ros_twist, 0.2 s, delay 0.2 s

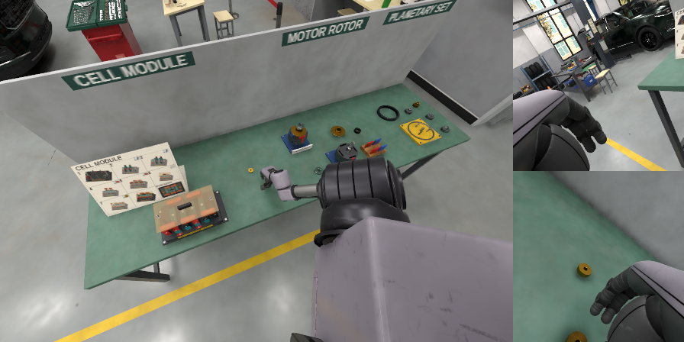R 216 -559 862, 0 1 -100, 54 -84 0, 40, tips 15 19 124, 23 75 126, 5 74 125, -11 40 66, -27 37 60. L 229 276 1057, 30 -14 -94, -95 -10 -29, 42, tips 15 -18 124, 23 -75 125, 5 -75 125, -13 -76 122, -34 -76 109. Base. Camera 173 -67 1787, 10 -51 -86, -98 -19 0

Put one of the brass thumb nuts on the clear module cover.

right_twist: {linear: {x: -0.003, y: -0.008, z: -0.046}, angular: {x: -0.03, y: -0.01, z: 0.00}}
right_gripper: {position: 0.041}
right_thumb: {thumb_x: 0.000, thumb_y: 0.000, thumb_z: 0.000}
right_index: {index_x: 0.000, index_y: 0.000, index_z: 0.000}
right_middle: {middle_x: 0.000, middle_y: 0.000, middle_z: 0.000}
right_ring: {ring_x: 0.000, ring_y: 0.000, ring_z: 0.000}
right_little: {little_x: 0.000, little_y: 0.000, little_z: 0.000}
left_twist: {linear: {x: 0.000, y: 0.000, z: 0.000}, angular: {x: 0.00, y: 0.00, z: 0.00}}
left_gripper: {position: 0.042}
left_thumb: {thumb_x: 0.000, thumb_y: 0.000, thumb_z: 0.000}
left_index: {index_x: 0.000, index_y: 0.000, index_z: 0.000}
left_middle: {middle_x: 0.000, middle_y: 0.000, middle_z: 0.000}
left_ring: {ring_x: 0.000, ring_y: 0.000, ring_z: 0.000}
left_little: {little_x: 0.000, little_y: 0.000, little_z: 0.000}
cmd_vel: {linear: {x: 0.000, y: 0.000}, angular: {z: 0.00}}
